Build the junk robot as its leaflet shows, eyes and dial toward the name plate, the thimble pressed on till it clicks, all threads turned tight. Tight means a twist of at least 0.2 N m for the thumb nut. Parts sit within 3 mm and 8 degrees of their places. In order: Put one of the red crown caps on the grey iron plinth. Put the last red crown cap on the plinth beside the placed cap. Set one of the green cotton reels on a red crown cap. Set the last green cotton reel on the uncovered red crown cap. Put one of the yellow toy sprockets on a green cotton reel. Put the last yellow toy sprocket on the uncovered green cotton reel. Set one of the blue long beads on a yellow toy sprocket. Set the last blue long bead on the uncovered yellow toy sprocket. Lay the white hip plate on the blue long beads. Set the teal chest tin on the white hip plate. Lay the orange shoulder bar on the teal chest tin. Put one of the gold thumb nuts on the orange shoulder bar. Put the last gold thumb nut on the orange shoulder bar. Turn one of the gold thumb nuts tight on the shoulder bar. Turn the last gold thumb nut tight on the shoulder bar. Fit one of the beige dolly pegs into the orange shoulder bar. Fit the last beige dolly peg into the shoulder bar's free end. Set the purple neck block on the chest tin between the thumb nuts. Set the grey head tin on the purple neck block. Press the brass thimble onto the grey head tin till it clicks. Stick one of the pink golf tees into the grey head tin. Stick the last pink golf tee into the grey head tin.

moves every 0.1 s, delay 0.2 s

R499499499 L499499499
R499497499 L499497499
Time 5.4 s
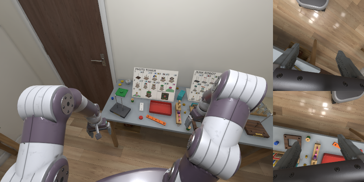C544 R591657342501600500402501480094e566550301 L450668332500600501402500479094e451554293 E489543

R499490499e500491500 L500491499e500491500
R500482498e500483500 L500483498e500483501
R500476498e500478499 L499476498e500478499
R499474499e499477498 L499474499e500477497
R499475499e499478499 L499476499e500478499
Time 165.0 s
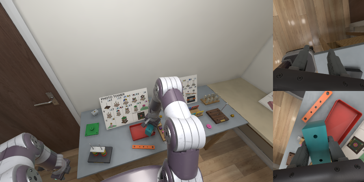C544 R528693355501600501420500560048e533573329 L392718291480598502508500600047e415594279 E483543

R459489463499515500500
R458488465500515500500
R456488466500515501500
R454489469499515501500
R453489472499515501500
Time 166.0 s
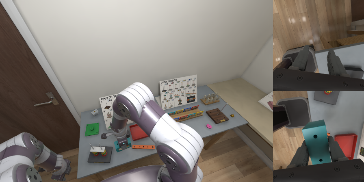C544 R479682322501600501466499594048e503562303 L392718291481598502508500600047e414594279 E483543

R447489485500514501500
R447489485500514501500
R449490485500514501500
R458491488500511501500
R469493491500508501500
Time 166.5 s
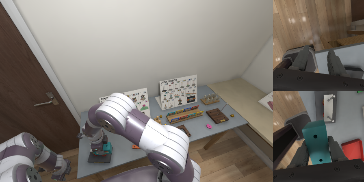C544 R451676313501600500492500600048e491565295 L392718291481598502508500600047e414594279 E483543

R484496495500505501500
hold
hold
hold
hold
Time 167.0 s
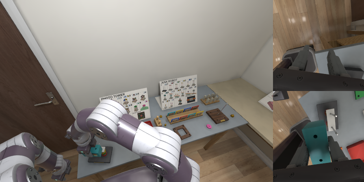C544 R440674310500600500503500600048e485568292 L393718291481598502508500600047e415594279 E483543

hold
R501499500
R502499500 L502498499
hold
hold
hold
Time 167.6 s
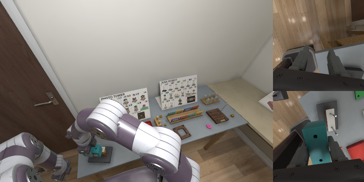C544 R440674311500600500503500600048e485568292 L393718291481598502508500600047e415594279 E483543

R500499505
R498499512
R497500517
R496501520
R495501521
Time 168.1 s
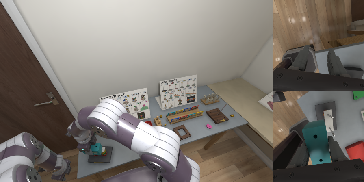C544 R439674314500600500503500600048e485569294 L393718291481598502508500600047e415594279 E483543

R495501520
R497503516
R498506512
R499506507
R500504502
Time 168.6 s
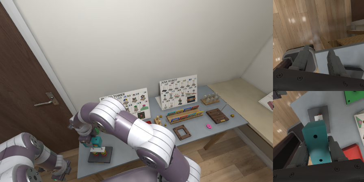C544 R436676324500600500503500600048e483574299 L393718291481598502508500600047e415594279 E483543

R501502500
hold
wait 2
R501498498
hold
hold
